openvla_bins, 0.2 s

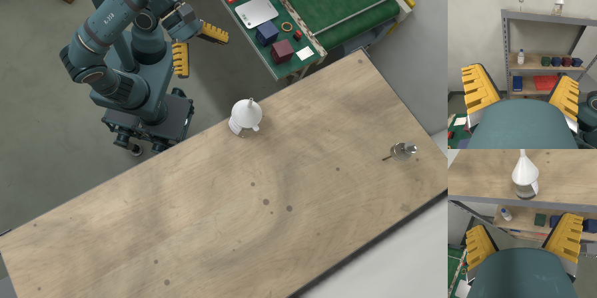R -40 -200 683, 55 72 42, -70 67 -24, 87. L -6 -690 1006, 42 89 -17, -91 41 -10, 87. Camera 2238, 6 -28 -96

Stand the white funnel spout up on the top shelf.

129 124 113 128 128 128 254 128 124 114 128 128 128 254
